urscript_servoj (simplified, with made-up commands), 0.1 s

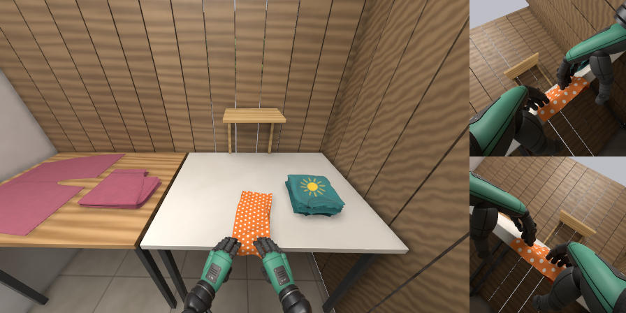R joints 14 41 -67 103 -80 -35 115, 423 -25 781, 63 33 -70, 62 31 72, 72, tips 15 4 124, 21 91 125, 4 90 125, -12 90 122, -27 92 108. L joints -8 35 -43 107 -90 -29 111, 408 68 781, 68 -24 -70, -66 23 -72, 72, tips 15 -3 124, 21 -90 125, 4 -91 125, -13 -91 122, -28 -92 108. Torso joints 291. Base. Camera 125 14 1369, 84 13 -52, 15 -99 -1
right: servoj([0.2520, 0.7130, -1.1608, 1.7987, -1.4012, -0.6130, 2.0107])
right: rq_move(64)
right: set_thumb([0.015, 0.004, 0.124])
right: set_index([0.021, 0.091, 0.125])
right: set_middle([0.004, 0.090, 0.125])
right: set_ring([-0.012, 0.090, 0.122])
right: set_little([-0.027, 0.092, 0.108])
left: servoj([-0.1402, 0.6112, -0.7566, 1.8693, -1.5658, -0.5067, 1.9414])
left: rq_move(63)
left: set_thumb([0.015, -0.003, 0.124])
left: set_index([0.021, -0.090, 0.125])
left: set_middle([0.004, -0.091, 0.125])
left: set_ring([-0.013, -0.091, 0.122])
left: set_little([-0.028, -0.092, 0.108])
set_torso([0.291])
set_base([0.000, 0.000, 0.0000])

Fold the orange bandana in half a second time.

right: servoj([0.2538, 0.7146, -1.1632, 1.7955, -1.4233, -0.6140, 2.0334])
right: rq_move(65)
right: set_middle([0.004, 0.090, 0.126])
right: set_ring([-0.012, 0.091, 0.122])
left: servoj([-0.1398, 0.6105, -0.7634, 1.8639, -1.5910, -0.5206, 1.9639])
left: rq_move(71)
left: set_thumb([0.014, -0.003, 0.124])
left: set_index([0.021, -0.088, 0.126])
left: set_middle([0.004, -0.088, 0.125])
left: set_little([-0.027, -0.092, 0.108])
set_base([0.000, 0.000, -0.0001])
